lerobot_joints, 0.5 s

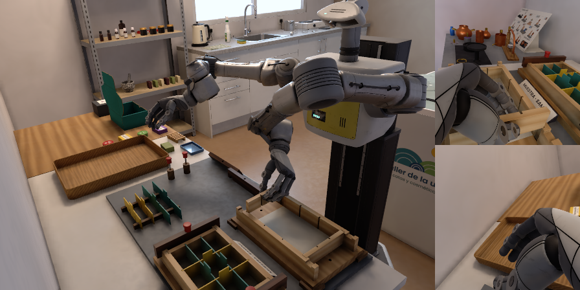R joints 58 77 -43 122 -146 92 -33, 658 -352 1023, 80 19 -57, 24 -97 0, 30, tips 15 28 134, 25 74 136, 7 74 136, -12 74 132. L joints 107 23 -107 116 -109 106 32, 517 84 886, 68 0 -73, -8 -99 -7, 8, tips 16 -38 134, 25 -63 135, 7 -61 135, -12 -59 131. Torso joints 620. Base. Camera 1069 687 1449, -49 -75 -43, -82 57 -6
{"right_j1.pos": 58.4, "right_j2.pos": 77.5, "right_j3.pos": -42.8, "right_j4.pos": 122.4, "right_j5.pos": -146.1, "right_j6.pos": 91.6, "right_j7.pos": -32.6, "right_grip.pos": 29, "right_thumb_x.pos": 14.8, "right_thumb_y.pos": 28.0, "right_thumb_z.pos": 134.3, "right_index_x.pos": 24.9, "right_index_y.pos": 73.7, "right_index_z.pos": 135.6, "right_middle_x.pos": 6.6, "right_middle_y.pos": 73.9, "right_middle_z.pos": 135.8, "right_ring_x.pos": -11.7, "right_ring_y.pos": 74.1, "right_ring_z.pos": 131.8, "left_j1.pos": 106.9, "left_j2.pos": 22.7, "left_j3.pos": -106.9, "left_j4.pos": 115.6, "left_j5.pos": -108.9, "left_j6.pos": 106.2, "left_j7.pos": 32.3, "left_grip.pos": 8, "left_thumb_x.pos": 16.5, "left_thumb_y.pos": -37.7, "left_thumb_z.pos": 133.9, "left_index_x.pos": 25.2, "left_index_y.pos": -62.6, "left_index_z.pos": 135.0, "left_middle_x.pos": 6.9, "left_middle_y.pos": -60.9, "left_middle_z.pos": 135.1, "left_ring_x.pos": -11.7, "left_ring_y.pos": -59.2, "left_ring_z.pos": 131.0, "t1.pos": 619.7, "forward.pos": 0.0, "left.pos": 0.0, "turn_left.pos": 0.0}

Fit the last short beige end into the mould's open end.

{"right_j1.pos": 58.4, "right_j2.pos": 77.5, "right_j3.pos": -42.7, "right_j4.pos": 122.4, "right_j5.pos": -146.0, "right_j6.pos": 91.6, "right_j7.pos": -32.6, "right_grip.pos": 29, "right_thumb_x.pos": 15.1, "right_thumb_y.pos": 27.7, "right_thumb_z.pos": 134.4, "right_index_x.pos": 24.8, "right_index_y.pos": 74.0, "right_index_z.pos": 135.6, "right_middle_x.pos": 6.6, "right_middle_y.pos": 73.9, "right_middle_z.pos": 135.7, "right_ring_x.pos": -11.6, "right_ring_y.pos": 74.1, "right_ring_z.pos": 131.7, "left_j1.pos": 110.0, "left_j2.pos": 20.5, "left_j3.pos": -110.9, "left_j4.pos": 114.9, "left_j5.pos": -107.3, "left_j6.pos": 102.2, "left_j7.pos": 34.7, "left_grip.pos": 0, "left_thumb_x.pos": 17.1, "left_thumb_y.pos": -48.5, "left_thumb_z.pos": 130.4, "left_index_x.pos": 23.8, "left_index_y.pos": -57.6, "left_index_z.pos": 133.2, "left_middle_x.pos": 6.6, "left_middle_y.pos": -56.7, "left_middle_z.pos": 133.3, "left_ring_x.pos": -11.6, "left_ring_y.pos": -58.1, "left_ring_z.pos": 130.4, "t1.pos": 619.5, "forward.pos": 0.0, "left.pos": 0.1, "turn_left.pos": 0.0}
